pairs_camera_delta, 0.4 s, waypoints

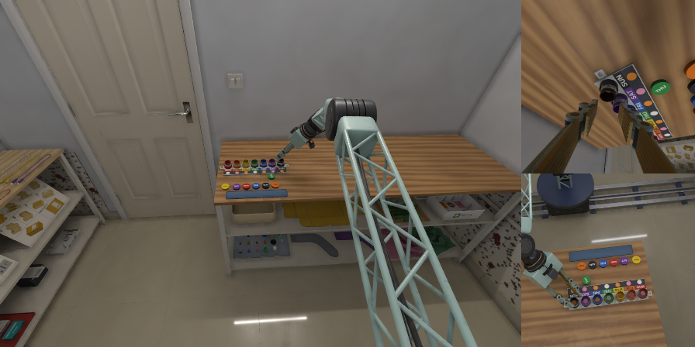R 127 -113 1391, -47 42 78, -60 50 -63, 46. Camera 870, 0 -78 -62

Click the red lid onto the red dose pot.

position x=-33 y=+10 z=-33 rotation rx=+7.5 ry=-7.3 rz=-13.7 grip=+4
